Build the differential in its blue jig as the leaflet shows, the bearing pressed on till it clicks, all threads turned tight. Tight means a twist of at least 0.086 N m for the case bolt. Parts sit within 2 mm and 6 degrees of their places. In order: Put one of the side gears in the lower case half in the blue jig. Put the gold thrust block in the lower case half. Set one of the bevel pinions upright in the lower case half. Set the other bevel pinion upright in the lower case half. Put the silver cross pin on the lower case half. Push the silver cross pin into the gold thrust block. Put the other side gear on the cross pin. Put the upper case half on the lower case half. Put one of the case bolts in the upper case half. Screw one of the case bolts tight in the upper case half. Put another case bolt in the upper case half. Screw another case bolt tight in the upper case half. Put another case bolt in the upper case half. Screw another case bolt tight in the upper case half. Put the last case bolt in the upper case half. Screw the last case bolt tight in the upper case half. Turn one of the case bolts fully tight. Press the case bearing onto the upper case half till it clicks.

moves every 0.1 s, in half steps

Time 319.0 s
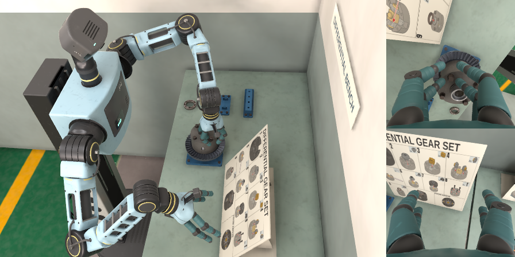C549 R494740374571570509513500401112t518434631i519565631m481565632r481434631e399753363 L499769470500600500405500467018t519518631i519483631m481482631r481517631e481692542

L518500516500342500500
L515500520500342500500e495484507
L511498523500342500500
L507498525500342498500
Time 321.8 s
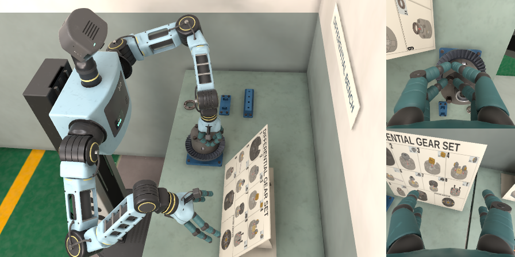C549 R493740374571570509513500401112t518434631i519565631m481565632r481434631e399753363 L496771470500600500402500519000t519509629i519493629m481487631r481512631e481693542

L476500513500662500500e498508516
L478502517500660500500t500498499i500503499m500510497r500490496e498506514
L483502520500644500500t500494497i500509496m500515494r500485493
L489500520500622500500
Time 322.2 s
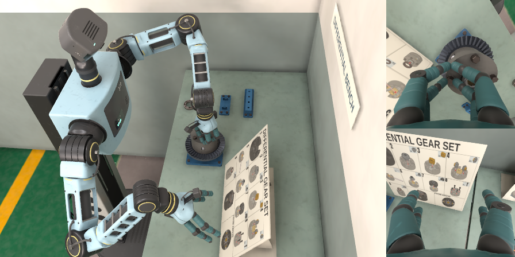C549 R493740374571570509513500401112t518434631i519565631m481565632r481434631e399753363 L493771472501600500449501586000t519507629i519494628m481487631r481511631e481694545

L492498515500582500500t500499499i500502499m500510496r500491496
L495494509500546502500t500506501i500494501m500502498r500500499
Lt500510502i500489503m500496500r500506500
Lt500509502i500489503m500496500r500507501
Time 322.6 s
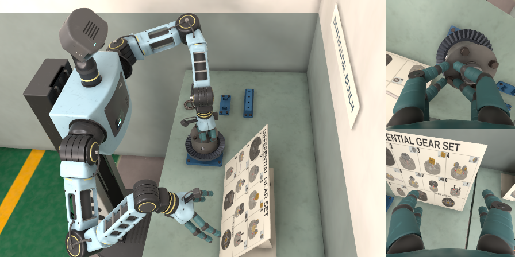C549 R494740374571570509513500401112t518434631i519565631m481565632r481434631e399753363 L492770473500600499474500597009t519514630i519488629m481485631r481514630e481695547

L498496502r500506501
Lr500503501
Lr500501500
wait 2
L500496498500468498500
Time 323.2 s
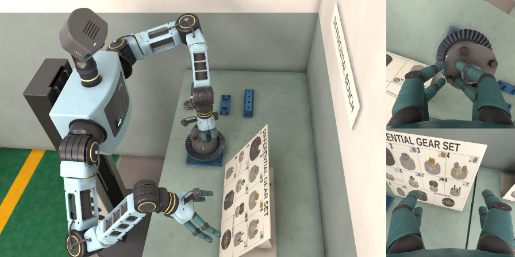C549 R494740374571570509513500401112t518434631i519565631m481565632r481434631e399753363 L492770473500600500474500597018t519517631i519483631m481482631r481518631e481695547

L503492492500434498500
L506492487500394500500e502488484
L510494485500368500500
L517496488500352500500
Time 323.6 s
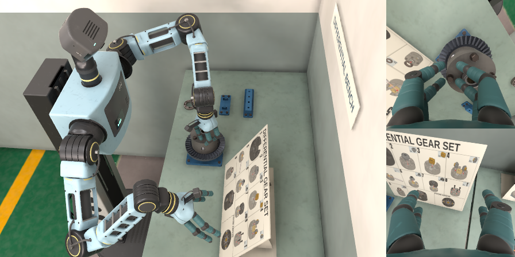C549 R494740374571570509513500401112t518434631i519565631m481565632r481434631e399753363 L494769471500600500434500575018t519517631i519483631m481482631r481517631e481694544

L519498491500346500500
L524498495498342500500e500490486
L522500501498342500500
L523498505500342498500
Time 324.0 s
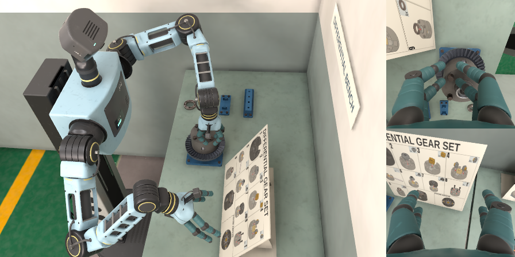C549 R494740374571570509513500401112t518434631i519565631m481565632r481434631e399754363 L497769470500600500400500500018t519517631i519483631m481482631r481517631e481692542

L521498509500342498500
L520498515500342500500
L517500520500342500500e495482507
L511500523500342500500
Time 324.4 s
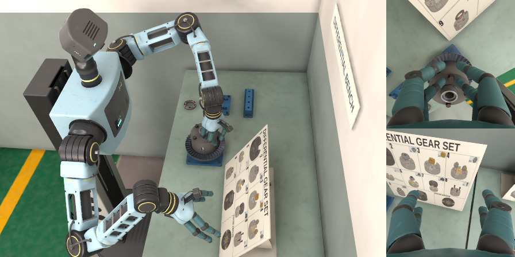C549 R494740374571570509513500401112t518434631i519565631m481565632r481434631e399754363 L501769471500600500435500424018t519517631i519483631m481482631r481518631e481691542

L505500526500342500500
L501498526500342498500
L496498527500342500500
L491498525500342500500e489476512
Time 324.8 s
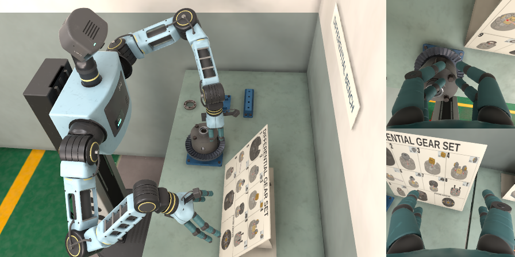C549 R494740374571570509513500401112t518434631i519565631m481565632r481434631e399753363 L501769475500600499515499401018t519517631i519483631m481482631r481518631e480688544

L487500524500344500500t500496500i500505500m500505500r500495500e489472508
L485504520500358500500
L484508516500378500500t500496500i500505500
L487510510500416502500t500496500i500504500m500505500r500495500
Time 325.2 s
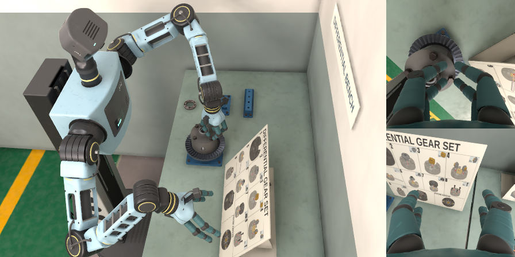C549 R494740374571570509513500401112t518434631i519565631m481565632r481434631e399753363 L500770478501600499581499442010t519514631i519487631m481486631r481514631e478684546

L493510505500458502500t500498500i500504499m500504499r500497499
L500508500500514500500t500496498i500507497m500508497r500492497
L507506495500560500500
L511504490500602500500t500497498i500506497m500508496r500491496
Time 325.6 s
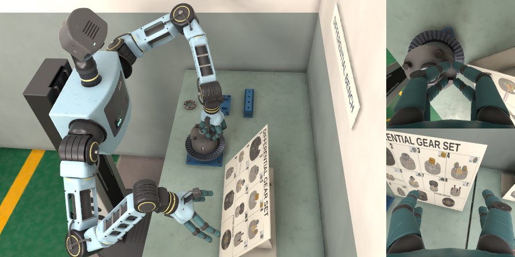C549 R493740374571570509513500401112t518434631i519565631m481565632r481434631e399753363 L499770479500600499585499448001t519510629i519493629m481488631r481513631e478684546

L512504486502632500500t500497499i500505498m500509496r500490496
L510504481502650498500t500497499i500505498m500511496r500489496e510522485
L505504477500658498500i500505498m500511496r500488496e510520483
L501504476500660498500t500503501i500497501m500503499r500496499
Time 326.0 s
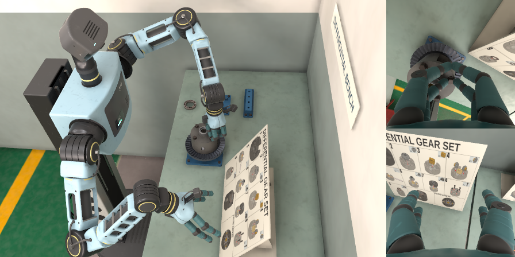C549 R494740374571570509513500401112t518434631i519565631m481565632r481434631e399753363 L502770476500600500528500404000t519508629i519495628m481488630r481513630e480687544

L495504476500660500500
L489504479500660500500
L485504482500660500500t500498499i500503499m500509497r500491497
L480502485500660498500t500494497i500508496m500514494r500486494e505514491
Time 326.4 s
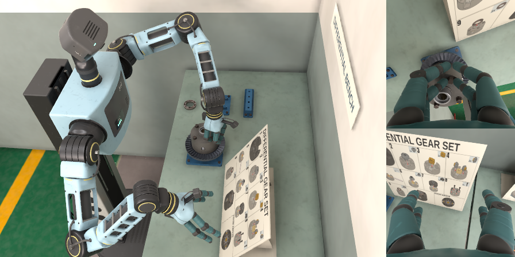C549 R494740373571570509513500401112t518434631i519565631m481565632r481434631e399753363 L501771472500600500446500416001t519511630i519493629m481487630r481513631e481691542

L478502489500660498500e503512496
L475502493500662498500e502510500
L473502498500662500500t500502502i500497502m500504499r500496499e503514504
L472502504500662500500t500503502i500496502m500503499r500497499e501512508
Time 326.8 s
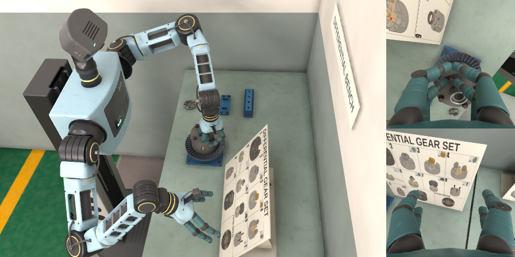C549 R493740373571570509513500401112t518434631i519565631m481565632r481434631e399753363 L498771470501600500401501487000t519509629i519495628m481488630r481512630e481692541

L475502509500660502500e500510514
L476502515500660502500t500500499i500499500m500506498r500494498
L478502517500658500500t500496498i500506497m500512496r500489496
L483502520500644500500t500494497i500509495m500514494r500487494
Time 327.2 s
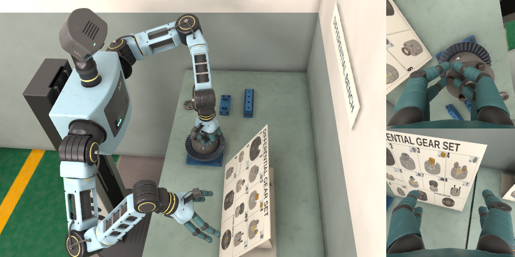C549 R493740374571570509513500401112t518434631i519565631m481565632r481434631e399753363 L494771471500600500425500566000t519510629i519493629m481487631r481512630e481694544

L489500520500624500500i500508496
L492498515500586502500t500499500i500502499m500509496r500492497
L495494509500544502500t500506502i500492502m500500499r500501500
L498486502500498500500t500510502i500486503m500494500r500507501
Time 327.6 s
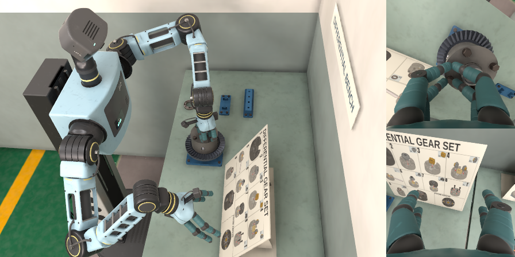C549 R494740374571570509513500401112t518434631i519565631m481565632r481434631e399753363 L492771473500600499470501595000t519509629i519495628m481487631r481511630e481695546

L501478496500460500500t500510502i500486503m500494500r500508501e499484492
L505472491500424500500m500494501r500508501e498478488
L507470489500404500500m500497501r500504501
L505476491500420500500
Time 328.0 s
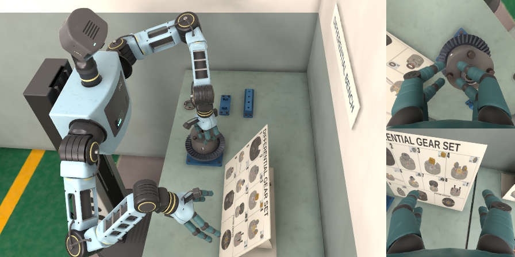C549 R493740374571570509513500401112t518434631i519565631m481565632r481434631e399753363 L493767472500600500442500582021t519519631i519482631m481481631r481519631e480692545

hold
hold
hold
hold
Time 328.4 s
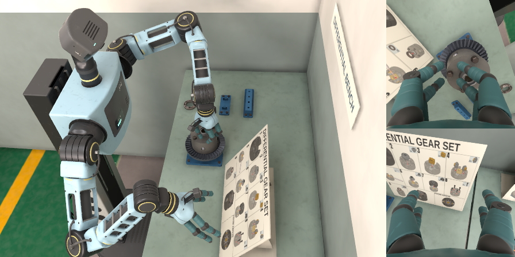C549 R494740374571570509513500401112t518434631i519565631m481565632r481434631e399753363 L494765471500600500426500568022t519519631i519481631m481480631r481520631e480691544

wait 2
Lt500507502i500493502m500494501r500506501
Lt500522504i500478504m500479503r500521503
Lt500535503i500463503m500463502r500537502
Lt500537499i500460499m500460499r500540499
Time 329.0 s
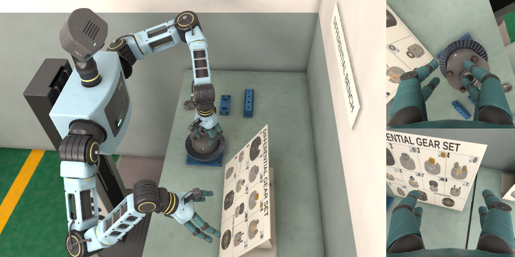C549 R494740374571570509513500401112t518434631i519565631m481565632r481434631e399753363 L494765471500600500427500568058t519538635i519464635m481464634r481536634e480691544

Lt500528496i500470496m500470496r500530496
Lm500483496r500517496
hold
Li500497499
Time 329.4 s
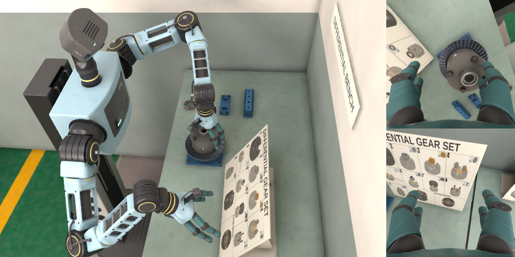C549 R494740374571570509513500401112t518434631i519565631m481565632r481434631e399753363 L494765471500600500427500568112t519566631i519435631m481435631r481565631e480691544

Lt500495500i500505500m500506500r500494500
L500498502500496500500t500488500i500512500m500512500r500488500
L500498502500490500500i500512500m500512500r500488500
L500498502500478500500t500489500i500511500m500511500r500489500
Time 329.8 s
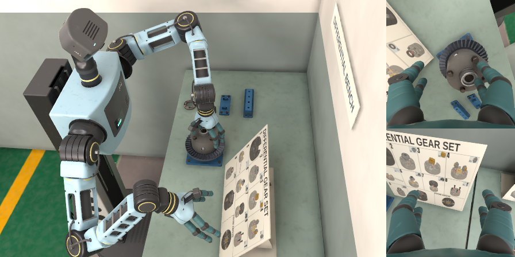C549 R494740374571570509513500401112t518434631i519565631m481565632r481434631e399753363 L494765471500600500425500566093t519555631i519445631m481445631r481555631e480691544

L503500504500468500500t500489500i500511500m500511500r500489500
L503500504500458500500t500489497i500511497m500511496r500489496
L505500505500454500500t500489491i500511492m500511491r500489491
L505498505500450500500t500486485i500513486m500514485r500486485
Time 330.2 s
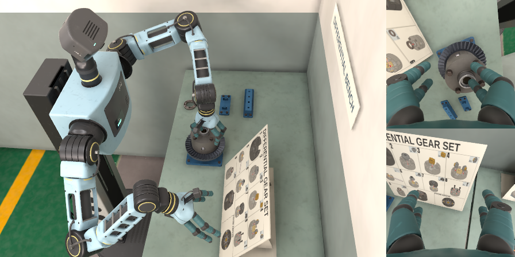C549 R494740374571570509513500401112t518434631i519565631m481565632r481434631e399753363 L495765471500600500412500547067t519541626i519458627m481458627r481542627e480691544

L505498505500448500500t500485483i500516483m500515483r500485483
L504498503500448500500t500488487i500513486m500513487r500487487
L504500503500448498500t500491491i500510489m500510490r500490490e498490500
L504500503500448498500t500492496i500508494m500509495r500491495
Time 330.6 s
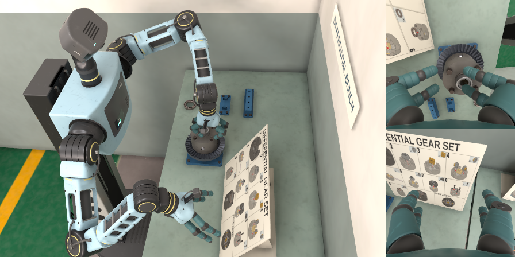C549 R494740374571570509513500401112t518434631i519565631m481565632r481434631e399753363 L496765471500600500402500521036t519526610i519473611m481473611r481526611e480691544

L505500505500448500500t500492498i500508497m500509497r500491497
L505500505500448500500t500496499i500503498m500503498r500497498
L507498505498448500500t500497500i500505499m500504499r500496499
L507498505500446500500t500498499i500503498m500503498r500497498
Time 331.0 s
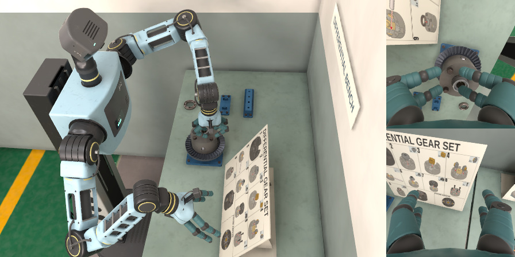C549 R494740374571570509513500401112t518434631i519565631m481565632r481434631e399753363 L497765472500600500400500492024t519520609i519479609m481479609r481521609e480690544

L505498505500446500500t500499500i500503500m500503500r500497500
L504500503500448500500t500498499i500503499m500503499r500497499
L504500503500448498500t500500501i500501501m500500501r500500501
L504500503500448498500
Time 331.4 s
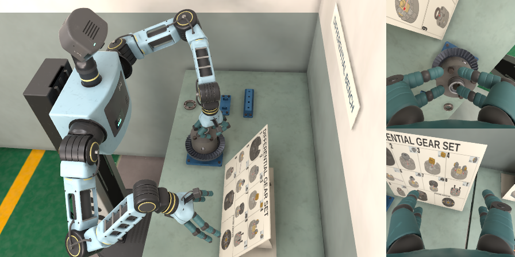C549 R494740374571570509513500401112t518434631i519565631m481565632r481434631e399753363 L498765472500600500407500463020t519518609i519482609m481482609r481518609e480689544

L505498505500448500500e497490496
L505498505500448500500
L505498505500448500500
L504500503500448500500
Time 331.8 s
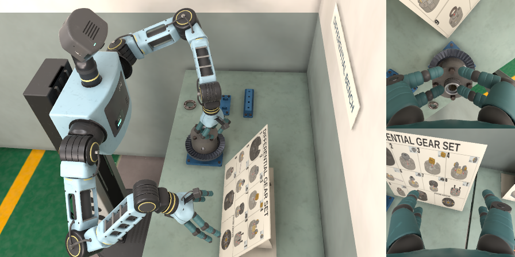C549 R494740374571570509513500401112t518434631i519565631m481565632r481434631e399754363 L499765473500600500421500439021t519519610i519481609m481481609r481519609e480688544

L504500503500448500500
L504500503500448500500
L505498505500448500500
L505498505500448498500
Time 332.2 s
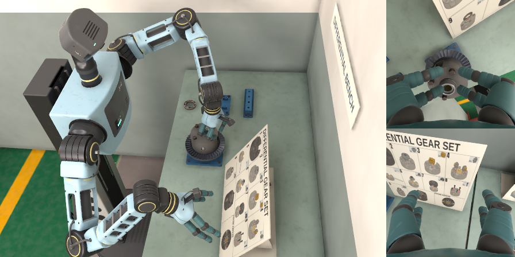C549 R494740374571570509513500401112t518434631i519565631m481565632r481434631e399754363 L500765473500600500442500419021t519519610i519481609m481481609r481519609e480687543

L505498505500448498500
L504500503500450498500
L504500503498452500500
L504500503498458500500
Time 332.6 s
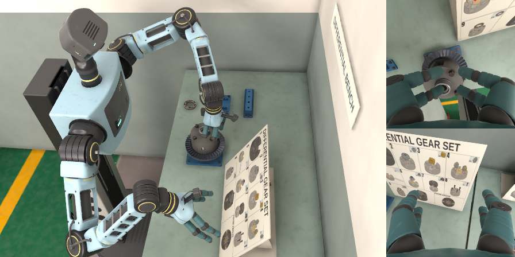C549 R494740374571570509513500401112t518434631i519565631m481565632r481434631e399754363 L501765473500600500466500406021t519519610i519481609m481481609r481519609e479687543

L503498504500466500500e499492494
L501498504500476500500
L501498504500484500500
L498498502500490500500
